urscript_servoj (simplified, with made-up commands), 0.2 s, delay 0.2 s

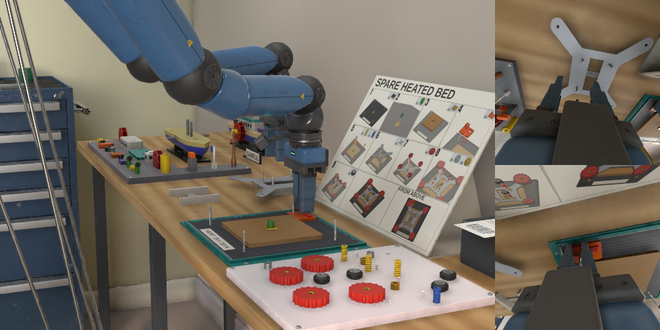R joints -27 34 52 0 -86 29, 566 35 16, 0 0 -100, -3 -100 0, 18. L joints 9 34 61 0 -95 -10, 628 307 68, 0 0 -100, -2 -100 0, 54. Torso joints 727. Base. Camera -97 -1289 405, 37 91 -20, 93 -38 0
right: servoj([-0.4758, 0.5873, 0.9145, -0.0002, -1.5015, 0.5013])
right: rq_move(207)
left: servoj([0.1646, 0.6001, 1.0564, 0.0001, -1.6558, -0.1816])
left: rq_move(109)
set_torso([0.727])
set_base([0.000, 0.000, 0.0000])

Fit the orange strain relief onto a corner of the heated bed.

right: servoj([-0.4749, 0.5872, 0.9137, 0.0003, -1.5004, 0.5005])
right: rq_move(172)
left: servoj([0.1637, 0.5998, 1.0574, -0.0003, -1.6566, -0.1807])
set_base([0.000, 0.000, 0.0001])
